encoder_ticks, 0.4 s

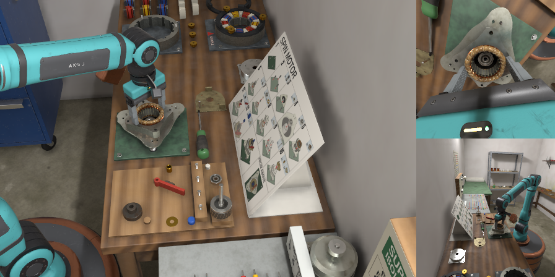R joints -15 -11 119 0 72 -91, 517 119 878, 0 0 -100, -96 -27 0, 86. Camera 233 -841 1801, 30 62 -73, 89 -46 -1
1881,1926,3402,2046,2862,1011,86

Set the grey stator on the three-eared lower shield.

1881,1926,3403,2046,2862,1011,98
